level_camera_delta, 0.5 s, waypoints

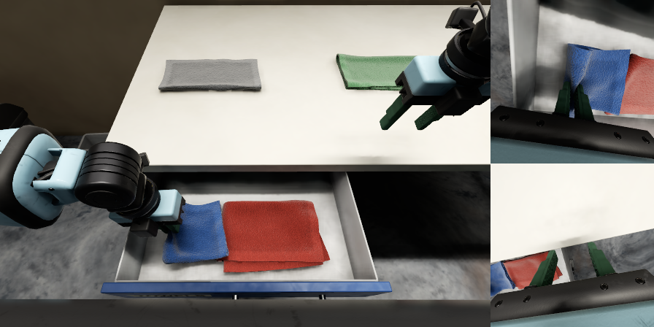R 281 297 289, 0 99 16, 100 0 0, 53. L -157 477 161, 13 99 0, 99 -13 0, 9. Base. Head 0 56. Camera 1206, 0 83 56, 100 0 0

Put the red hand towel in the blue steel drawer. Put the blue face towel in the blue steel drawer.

L480518500500500500497 B500500500 E500500
